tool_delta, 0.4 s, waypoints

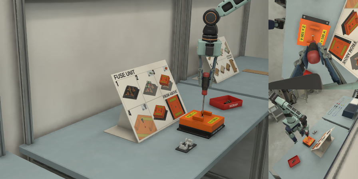R 321 390 1452, -1 100 2, -99 -1 13, 28. Base. Camera 610, 1 29 96, 100 -2 0

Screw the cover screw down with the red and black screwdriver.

R501496504502500602491 B500500500
